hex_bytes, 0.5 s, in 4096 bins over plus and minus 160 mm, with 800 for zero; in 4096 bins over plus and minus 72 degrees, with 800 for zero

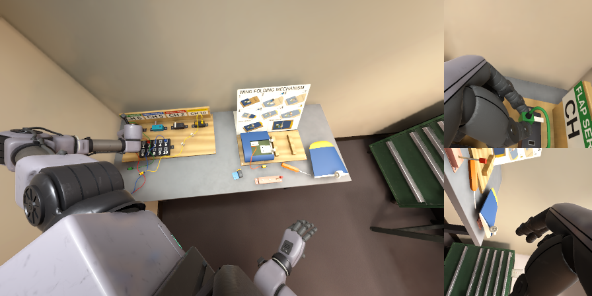R 317 668 -120, 86 51 -3, 14 -17 97, 96, tips 15 -12 123, 26 105 124, 5 106 125, -16 106 122, -40 102 103. L -538 769 422, -14 70 70, 87 -26 42, 1, tips 15 -35 124, 21 -57 126, 5 -45 63, -12 -43 56, -28 -40 51. Base. Head 46 69. Camera 873, 0 93 36, 100 0 0

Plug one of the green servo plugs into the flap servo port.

8008008008008008000008008008008008008008008008008008008008008008007E68679077E5823895FFF800800800800800800800800800800800800800800800800800800800800
